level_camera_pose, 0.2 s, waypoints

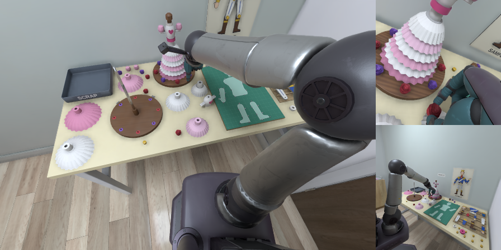R 3 453 517, -10 100 1, 8 -1 100, 8, tips 15 31 124, 15 62 125, 6 45 63, -10 43 56, -22 42 51. Base. Camera 547, 0 86 52, 100 0 0
R501613379490600501508499600008t500500500i500500500m500500500r500500500l500500500 B500500500

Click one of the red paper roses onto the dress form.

R479616360490600500499500600000t501514495i502485495l501499501
